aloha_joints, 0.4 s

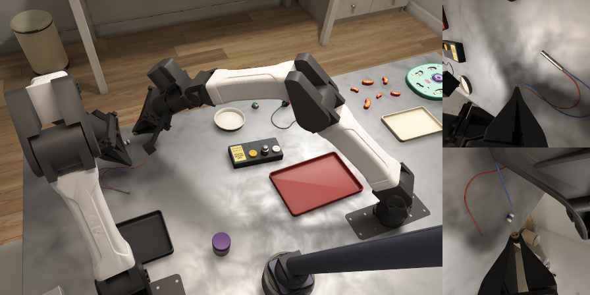R joints 46 52 62 16 87 70, 475 206 52, 49 58 -65, 16 67 73, 11. L joints -6 28 93 69 54 -24, 377 248 53, -6 -60 -80, 24 77 -59, 0. Camera -174 213 719, 60 -23 -77, -34 -94 1
[-0.107, 0.482, 1.620, 1.196, 0.941, -0.424, 0.00, 0.809, 0.916, 1.076, 0.282, 1.526, 1.217, 0.15]

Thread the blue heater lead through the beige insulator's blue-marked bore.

[-0.079, 0.530, 1.524, 1.238, 0.954, -0.462, 0.00, 0.809, 0.916, 1.076, 0.282, 1.526, 1.217, 0.10]
